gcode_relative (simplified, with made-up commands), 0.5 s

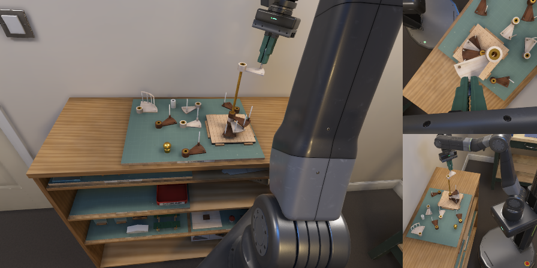R 371 -352 1146, -2 21 -98, 100 8 0, 3. Base. Camera 75 242 1409, 48 -57 -67, -72 -69 7

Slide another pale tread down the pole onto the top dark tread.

G91 G1 X0.0 Y-0.2 Z-56.0 A0.0 B0.0 C0.0 S0.0
